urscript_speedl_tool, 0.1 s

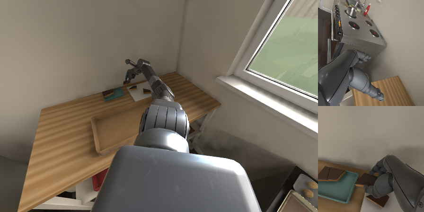R -249 476 749, -49 84 -24, -44 1 90, 17, tips 15 25 124, 15 68 125, 6 45 63, -10 43 56, -22 42 51. L -438 256 -56, -34 36 87, 91 -12 41, 96, tips 15 12 123, 21 -106 124, 4 -106 125, -13 -107 122, -28 -104 102. Base. Head -82 45. Camera 558, 2 71 70, 100 -3 0

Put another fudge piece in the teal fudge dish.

speedl(in_tool([0.158, 0.022, 0.124, 0.12, -0.01, -0.17]), a=5) # right
rq_move(250) # right
set_thumb([0.000, 0.000, 0.000]) # right
set_index([0.000, 0.000, 0.000]) # right
set_middle([0.000, 0.000, 0.000]) # right
set_ring([0.000, 0.000, 0.000]) # right
set_little([0.000, 0.000, 0.000]) # right
speedl(in_tool([0.000, 0.000, 0.000, 0.00, 0.00, 0.00]), a=5) # left
rq_move(0) # left
set_thumb([0.000, 0.000, 0.000]) # left
set_index([0.000, 0.000, 0.000]) # left
set_middle([0.000, 0.000, 0.000]) # left
set_ring([0.000, 0.000, 0.000]) # left
set_little([0.000, 0.000, 0.000]) # left
set_base([0.000, 0.000, 0.00])
set_head([0.00, 0.00])
